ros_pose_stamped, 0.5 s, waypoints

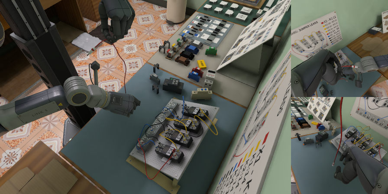R 417 -25 102, -17 29 -94, 87 50 0, 9, tips 18 30 107, 18 65 108, 7 43 74, -10 40 66, -22 39 59. L 395 -19 395, -9 -34 -93, -96 26 0, 0, tips 17 -40 107, 19 -51 108, 7 -44 67, -10 -41 60, -22 -40 54. Base. Camera 746 -315 734, -37 46 -80, 82 58 -5
right_pose: {position: {x: 0.4165, y: -0.0248, z: 0.1020}, orientation: {x: -0.493, y: -0.853, z: -0.084, w: 0.148}}
right_gripper: {position: 0.0091}
right_thumb: {thumb_x: 0.0175, thumb_y: 0.0298, thumb_z: 0.1065}
right_index: {index_x: 0.0177, index_y: 0.0647, index_z: 0.1077}
right_middle: {middle_x: 0.0065, middle_y: 0.0432, middle_z: 0.0739}
right_ring: {ring_x: -0.0097, ring_y: 0.0400, ring_z: 0.0657}
right_little: {little_x: -0.0216, little_y: 0.0393, little_z: 0.0591}
left_pose: {position: {x: 0.3951, y: -0.0193, z: 0.3949}, orientation: {x: 0.597, y: -0.782, z: 0.111, w: 0.143}}
left_gripper: {position: 0.0000}
left_thumb: {thumb_x: 0.0171, thumb_y: -0.0403, thumb_z: 0.1069}
left_index: {index_x: 0.0193, index_y: -0.0511, index_z: 0.1078}
left_middle: {middle_x: 0.0067, middle_y: -0.0439, middle_z: 0.0674}
left_ring: {ring_x: -0.0102, ring_y: -0.0412, ring_z: 0.0600}
left_little: {little_x: -0.0219, little_y: -0.0399, little_z: 0.0544}
base: {forward: 0.0000, left: 0.0000, turn_left: 0.000}

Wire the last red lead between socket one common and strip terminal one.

right_pose: {position: {x: 0.4076, y: -0.0069, z: 0.1006}, orientation: {x: -0.495, y: -0.852, z: -0.086, w: 0.147}}
right_gripper: {position: 0.0094}
right_thumb: {thumb_x: 0.0176, thumb_y: 0.0297, thumb_z: 0.1066}
right_index: {index_x: 0.0181, index_y: 0.0648, index_z: 0.1075}
right_middle: {middle_x: 0.0065, middle_y: 0.0432, middle_z: 0.0740}
right_ring: {ring_x: -0.0098, ring_y: 0.0398, ring_z: 0.0651}
right_little: {little_x: -0.0214, little_y: 0.0393, little_z: 0.0592}
left_pose: {position: {x: 0.3946, y: -0.0196, z: 0.3952}, orientation: {x: 0.596, y: -0.782, z: 0.111, w: 0.143}}
left_gripper: {position: 0.0004}
left_thumb: {thumb_x: 0.0175, thumb_y: -0.0435, thumb_z: 0.1050}
left_index: {index_x: 0.0199, index_y: -0.0482, index_z: 0.1059}
left_middle: {middle_x: 0.0067, middle_y: -0.0441, middle_z: 0.0667}
left_ring: {ring_x: -0.0104, ring_y: -0.0417, ring_z: 0.0592}
left_little: {little_x: -0.0215, little_y: -0.0399, little_z: 0.0545}
base: {forward: -0.0001, left: 0.0000, turn_left: 0.000}
